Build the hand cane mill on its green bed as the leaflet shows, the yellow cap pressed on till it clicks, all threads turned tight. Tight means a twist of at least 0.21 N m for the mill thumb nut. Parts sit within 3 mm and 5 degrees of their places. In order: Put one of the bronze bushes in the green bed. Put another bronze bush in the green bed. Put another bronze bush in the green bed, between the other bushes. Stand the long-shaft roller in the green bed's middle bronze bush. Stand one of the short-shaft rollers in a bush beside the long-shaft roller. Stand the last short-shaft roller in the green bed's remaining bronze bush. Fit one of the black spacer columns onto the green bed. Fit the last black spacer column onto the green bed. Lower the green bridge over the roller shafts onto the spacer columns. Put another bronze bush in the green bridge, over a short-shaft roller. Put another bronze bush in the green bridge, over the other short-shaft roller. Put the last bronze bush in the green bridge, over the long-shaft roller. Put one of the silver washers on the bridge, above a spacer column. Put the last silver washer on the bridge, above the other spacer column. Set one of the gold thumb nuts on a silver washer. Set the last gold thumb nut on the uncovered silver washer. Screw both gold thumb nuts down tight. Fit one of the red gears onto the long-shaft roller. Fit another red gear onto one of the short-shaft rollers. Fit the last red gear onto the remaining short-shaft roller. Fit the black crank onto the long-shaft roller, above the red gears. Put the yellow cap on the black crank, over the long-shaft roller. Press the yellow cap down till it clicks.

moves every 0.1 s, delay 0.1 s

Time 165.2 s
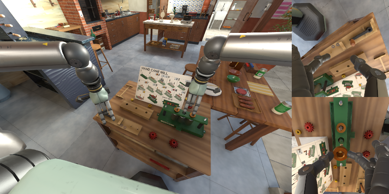C546 R567605343503600501462502407029t500476645i523577645m500522646r477579645e607513283 L444610335500600501454499589046t500532645i523402633m500469647r477401632e383522298

hold
hold
hold
R499508499499500500500
R499517500
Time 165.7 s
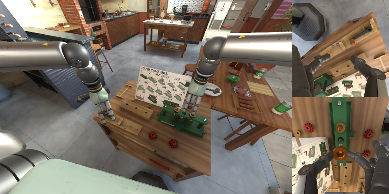C546 R567605343503600501462502407029t500476645i523577645m500522646r477579645e606514284 L444610334500600501454499589046t500532645i523402633m500469647r477401632e383522298

R499518500
R500514499
R501516498
R501521498
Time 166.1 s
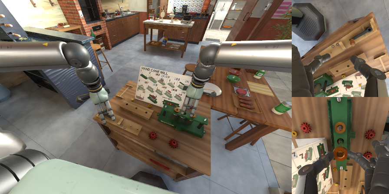C546 R567612343503600500462501407029t500476645i523577645m500522646r477579645e606517286 L444610334500600500454499589046t500532645i523402633m500469647r477401632e383522298

R500527499
R500530499
R501525499
R501517499e499508504
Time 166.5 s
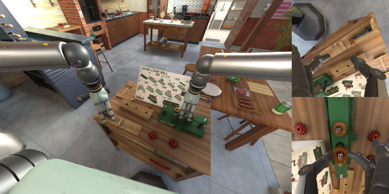C546 R567625343503600500462501407029t500476645i523577645m500522646r477579645e607525289 L444610334500600501454499589046t500532645i523402633m500469647r477401632e383522298

R501512498e498505503
R500511498
R500507498
hold
